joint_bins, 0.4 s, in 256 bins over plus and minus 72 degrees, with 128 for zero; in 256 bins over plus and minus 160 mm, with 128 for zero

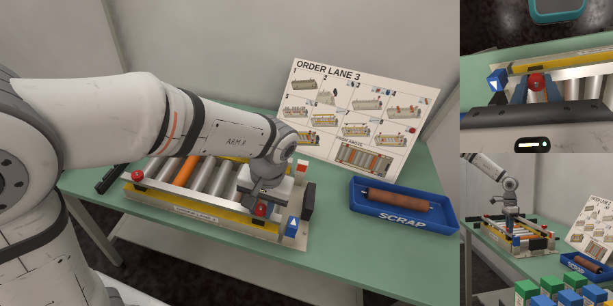R joints 29 4 121 0 55 152, 398 -190 103, 0 0 -100, 1 100 0, 29. Torso joints 387. Base. Camera 68 -235 616, 66 25 -71, 36 -93 1

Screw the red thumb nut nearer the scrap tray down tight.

128 128 128 128 128 128 101 128 128 128 128
